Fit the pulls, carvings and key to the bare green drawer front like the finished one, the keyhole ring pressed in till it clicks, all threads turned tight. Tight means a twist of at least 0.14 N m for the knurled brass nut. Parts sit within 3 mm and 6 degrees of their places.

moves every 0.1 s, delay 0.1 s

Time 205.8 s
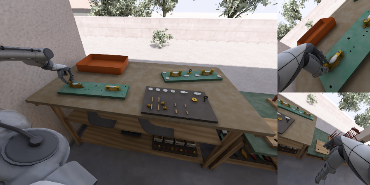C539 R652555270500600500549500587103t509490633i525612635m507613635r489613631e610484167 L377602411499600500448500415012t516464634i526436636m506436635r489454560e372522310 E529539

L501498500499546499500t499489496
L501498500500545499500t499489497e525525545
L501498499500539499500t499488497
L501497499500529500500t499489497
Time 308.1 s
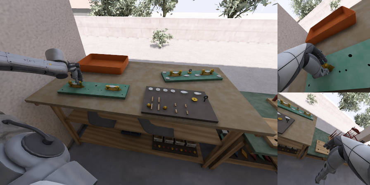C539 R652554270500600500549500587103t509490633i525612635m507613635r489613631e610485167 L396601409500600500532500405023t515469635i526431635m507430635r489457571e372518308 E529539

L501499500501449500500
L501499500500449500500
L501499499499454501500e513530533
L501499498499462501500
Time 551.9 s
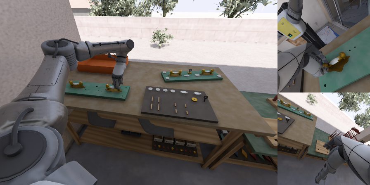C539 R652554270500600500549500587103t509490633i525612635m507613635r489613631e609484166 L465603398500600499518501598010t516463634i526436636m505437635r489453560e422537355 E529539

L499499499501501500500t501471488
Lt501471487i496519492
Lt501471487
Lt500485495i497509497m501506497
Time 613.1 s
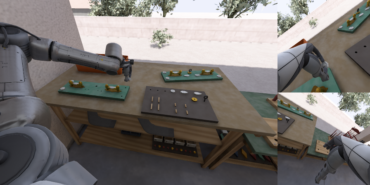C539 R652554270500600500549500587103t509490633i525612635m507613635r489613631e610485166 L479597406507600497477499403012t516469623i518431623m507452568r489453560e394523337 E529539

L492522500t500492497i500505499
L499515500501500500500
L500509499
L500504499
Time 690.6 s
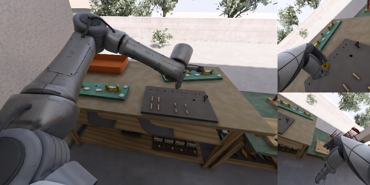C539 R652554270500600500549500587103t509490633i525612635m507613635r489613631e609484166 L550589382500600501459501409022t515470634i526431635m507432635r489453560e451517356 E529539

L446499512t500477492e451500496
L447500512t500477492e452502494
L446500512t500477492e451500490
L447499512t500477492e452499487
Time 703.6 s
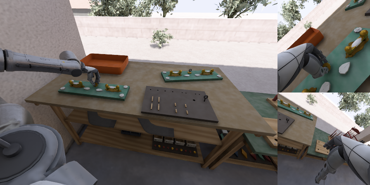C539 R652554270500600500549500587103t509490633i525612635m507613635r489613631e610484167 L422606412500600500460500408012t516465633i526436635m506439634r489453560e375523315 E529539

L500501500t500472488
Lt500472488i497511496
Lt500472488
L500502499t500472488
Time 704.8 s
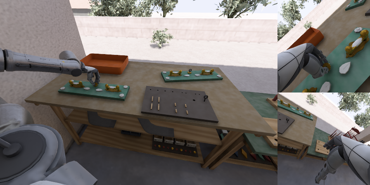C539 R652554270500600500549500587103t509490633i525612635m507613635r489613631e610484167 L422606412500600500460500408012t516465633i526436635m506438634r489453560e375523315 E529539

L498499502t499472488
L499499502t499472488
L501498502t499472488
L500499500t499471488
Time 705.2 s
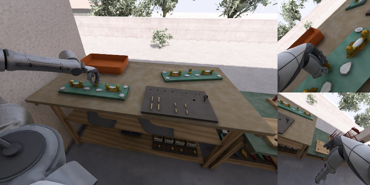C539 R652554270500600500549500587103t509490633i525612635m507613635r489613631e610484167 L422606412500600499460499408012t516465633i526436635m506438634r489453560e375523316 E529539

L500500499t503474489i498513495m500510494
L500501498t503474489
Lt503474489m500510495
L500501499t503473489i497512496m500508496
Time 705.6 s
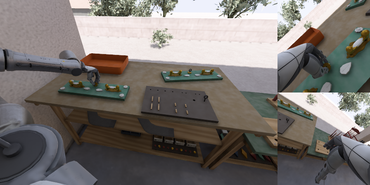C539 R652554270500600500549500587103t509490633i525612635m507613635r489613631e610484167 L422606412500600500460500408011t516465634i526436634m506439633r489453560e375523315 E529539

Lt503473489
L501499501t503473490
Lt503473489
L501499501t503473489
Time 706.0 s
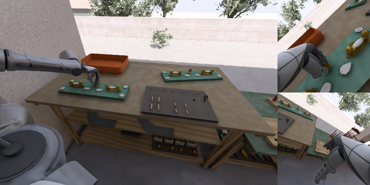C539 R652554270500600500549500587103t509490633i525612635m507613635r489613631e610484167 L422606412500600499460500408012t516466634i526437635m507439633r489453560e375523316 E529539

L502498501t503473489
L501498500t503472489
L500499498t503472489
L500500498t503472489
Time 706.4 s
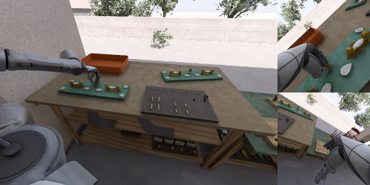C539 R652554270500600500549500587103t509490633i525612635m507613635r489613631e610484166 L422606412500600500460500408012t516465634i526436635m507439633r489453560e375523315 E529539

L500501498t503473489m499508497
L500501499t503473489
Lt503473489
L501501500t503473489
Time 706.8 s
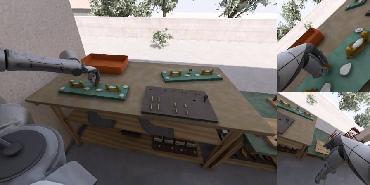C539 R652554270500600500549500587103t509490633i525612635m507613635r489613631e610484167 L422606412500600500460500408011t516465634i526436635m506440633r489453560e375523316 E529539

L502499499t503472489
Lt503473489m500507497
Lt503472489i498513495
L502498498t503472489
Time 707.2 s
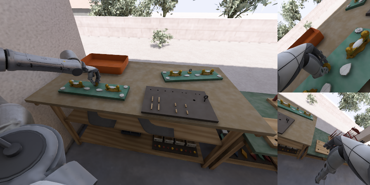C539 R652554270500600500549500587103t509490633i525612635m507613635r489613631e610484167 L423606412500600500460500408011t516465634i526436635m506440633r489453560e375523316 E529539

L501498498t503472489
L500499498t503472489
L500500498t503472488
L501501499t503472488
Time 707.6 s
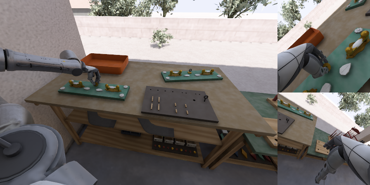C539 R652554270500600500549500587103t509490633i525612635m507613635r489613631e610484166 L423606412500600500460500408011t516465634i526436635m506440633r489453560e375523315 E529539

L501501499t503472488
Lt503472489m501506498
L501501498t503472488
Lt503472488
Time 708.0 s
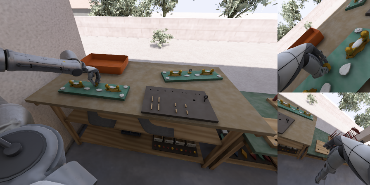C539 R652554270500600500549500587103t509490633i525612635m507613635r489613631e610484167 L423606412500600500460500408011t516465634i526437635m507440633r489453560e375523315 E529539

L500501499t503472488
Lt503472488
Lt504472488
L501500498t504472488
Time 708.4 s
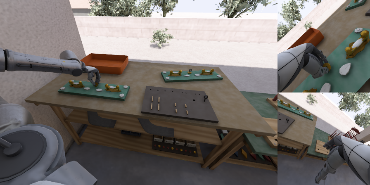C539 R652554270500600500549500587103t509490633i525612635m507613635r489613631e610484167 L423606412500600500460500408011t516466634i526437635m507439633r489453560e375523315 E529539

L502499497t504472488
L501499498t504472488
L500500499t504472488
L500501499t504472488
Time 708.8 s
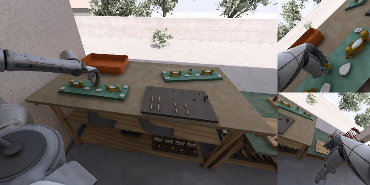C539 R652554270500600500549500587103t509490633i525612635m507613635r489613631e610484166 L423606412500600500460500408012t516465634i526436635m507439634r489453560e375523315 E529539

Lt504472488
L500502499t504472488
L501501498t504472488
L501500497t504472488
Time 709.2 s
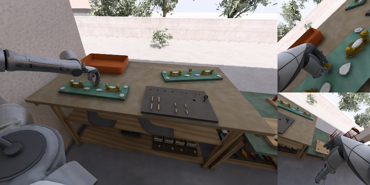C539 R652554270500600500549500587103t509490633i525612635m507613635r489613631e610484167 L423606412500600500460500408011t516465634i526436635m507439633r489453560e375523315 E529539

L500500498t504472488
L499500498
hold
L500501499
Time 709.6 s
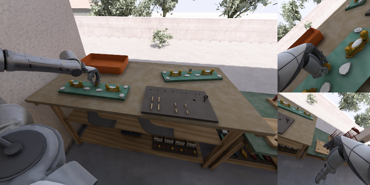C539 R652554270500600500549500587103t509490633i525612635m507613635r489613631e610484166 L422606412500600500460500408012t516465634i526436635m507439634r489453560e375523315 E529539

L500501499
L500500498
L500499498
hold
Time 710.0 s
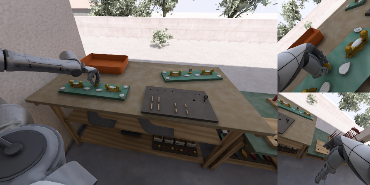C539 R652554270500600500549500587103t509490633i525612635m507613635r489613631e610484166 L422606411500600500460500408012t516465634i526436635m507439634r489453560e375523315 E529539

L500500499
L500501499
hold
hold
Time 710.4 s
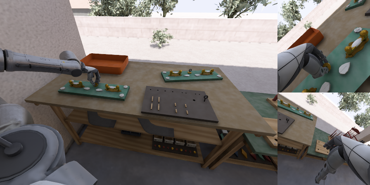C539 R652554270500600500549500587103t509490633i525612635m507613635r489613631e610484167 L422606412500600500460500408012t516465634i526436635m507439634r489453560e375523315 E529539

L499500498
hold
hold
L500501499
hold
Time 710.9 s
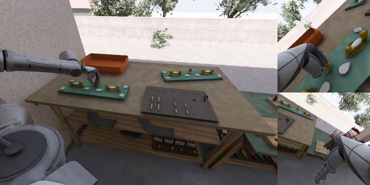C539 R652554270500600500549500587103t509490633i525612635m507613635r489613631e610484166 L422606411500600500460500408012t516465634i526436635m507439634r489453560e374523315 E529539

L500502499
hold
L499501499
hold
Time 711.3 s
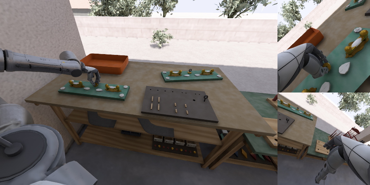C539 R652554270500600500549500587103t509490633i525612635m507613635r489613631e610484167 L422606412500600500460500408012t516465634i526436635m507439634r489453560e375523315 E529539

hold
L500501499
hold
L499501498
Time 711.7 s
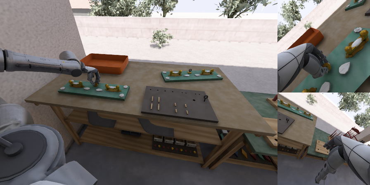C539 R652554270500600500549500587103t509490633i525612635m507613635r489613631e610484167 L422606412500600500460500408012t516465634i526436635m507439634r489453560e375523315 E529539

L499500498
L497499498
L499499499t506472488m499506498
L500500499
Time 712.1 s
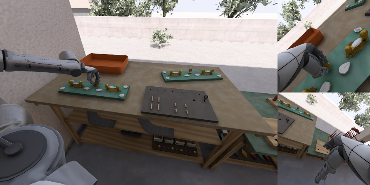C539 R652554270500600500549500587103t509490633i525612635m507613635r489613631e610484166 L422606411500600500460500408012t516465633i526436635m507438634r489453560e374523314 E529539

L500501499
hold
L500502499
hold
L498500499
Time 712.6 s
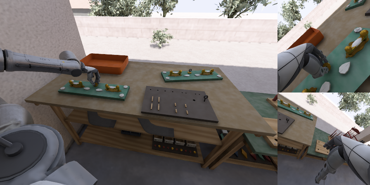C539 R652554270500600500549500587103t509490633i525612635m507613635r489613631e610484167 L422606412500600500460500408012t516465633i526436635m506439634r489453560e374523315 E529539

L497500500
Lt507472488i496515494
L498498500
L499498499
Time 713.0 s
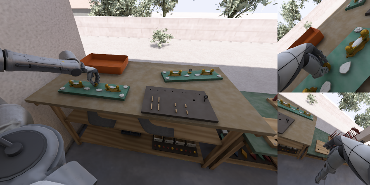C539 R652554270500600500549500587103t509490633i525612635m507613635r489613631e610484167 L422606412500600500460500408012t516465633i526435635m506438635r489453560e374523315 E529539

L500500499
L500501499
L500501499
L500502499
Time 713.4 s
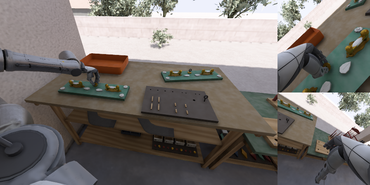C539 R652554270500600500549500587103t509490633i525612635m507613635r489613631e610484167 L422606412500600500460500408012t516465633i525435635m506438635r489453560e374523315 E529539

L500501500
L499500501
L499500502
L500499502
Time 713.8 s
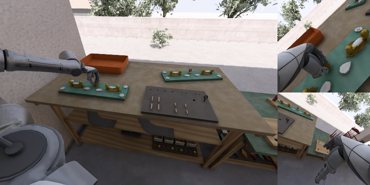C539 R652554270500600500549500587103t509490633i525612635m507613635r489613631e610484167 L422606412500600499460500408012t516465633i525436635m506438635r489453560e375523315 E529539

L501498501
L500499500t503474489i498513495m500510494
Lt503474489
L500500499t503474489
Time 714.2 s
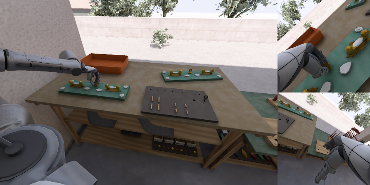C539 R652554270500600500549500587103t509490633i525612635m507613635r489613631e610484167 L422606412500600499460499408012t516465634i525436634m506439634r489453560e375523315 E529539

Lt503473489i498512496
Lt503473489
Lt503473489m499509495
Lt503473489
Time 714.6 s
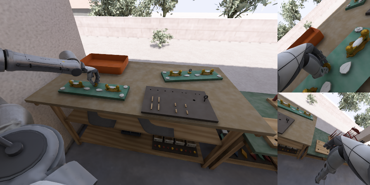C539 R652554270500600500549500587103t509490633i525612635m507613635r489613631e610484167 L422606412500600499460500408012t516465634i525436635m507439634r489453560e375523315 E529539

L500500500t503473489
L500501500t503473489
L500503500t503473489
L500504500t503473489
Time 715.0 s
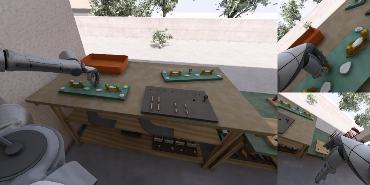C539 R652554270500600500549500587103t509490633i525612635m507613635r489613631e610484167 L422606412500600500460500408012t516465634i525436635m506439633r489453560e375523316 E529539

L500506500t503473489m500508496
L500507500t503473489
L499499500t503473490
L499499500t503473490
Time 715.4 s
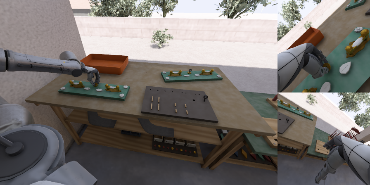C539 R652554270500600500549500587103t509490633i525612635m507613635r489613631e610485167 L422606412500600499460500408012t516465634i525436635m506439633r489453560e375523316 E529539

L499500500t503473489i498513495
Lt503473489m500507497
Lt503473489
Lt503473489
L499498500t503473489
